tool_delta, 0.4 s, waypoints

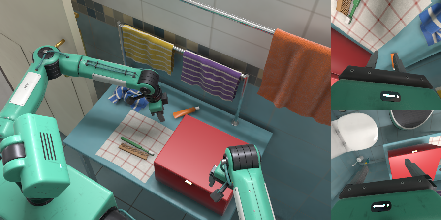R 175 1021 418, 0 100 0, -85 0 53, 110. L -33 1235 846, 21 98 1, -6 1 100, 44. Base. Camera 1328, -1 82 57, 100 1 0

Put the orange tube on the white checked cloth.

R500500500 L418555549491490469503 B500500500
